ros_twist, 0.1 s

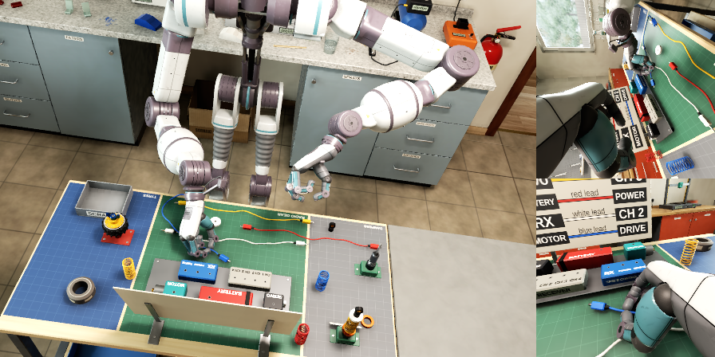R 658 -29 0, 26 51 -82, 89 -45 1, 0, tips 25 45 134, 28 65 136, 9 55 93. L 574 252 212, 80 18 -57, -23 97 -1, 12, tips 24 -36 134, 26 -81 136, 9 -54 93. Base. Camera 1475 116 1293, -67 0 -74, -10 99 10

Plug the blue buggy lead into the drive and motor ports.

right_twist: {linear: {x: 0.000, y: 0.000, z: 0.000}, angular: {x: 0.00, y: 0.00, z: 0.00}}
right_gripper: {position: 0.000}
right_thumb: {thumb_x: 0.011, thumb_y: 0.001, thumb_z: -0.016}
right_index: {index_x: 0.006, index_y: -0.016, index_z: -0.017}
right_middle: {middle_x: 0.000, middle_y: 0.000, middle_z: -0.011}
left_twist: {linear: {x: 0.000, y: 0.000, z: 0.000}, angular: {x: 0.00, y: 0.00, z: 0.00}}
left_gripper: {position: 0.012}
left_thumb: {thumb_x: 0.000, thumb_y: 0.000, thumb_z: 0.000}
left_index: {index_x: 0.000, index_y: 0.000, index_z: 0.000}
left_middle: {middle_x: 0.000, middle_y: 0.000, middle_z: 0.000}
cmd_vel: {linear: {x: 0.000, y: 0.000}, angular: {z: 0.00}}
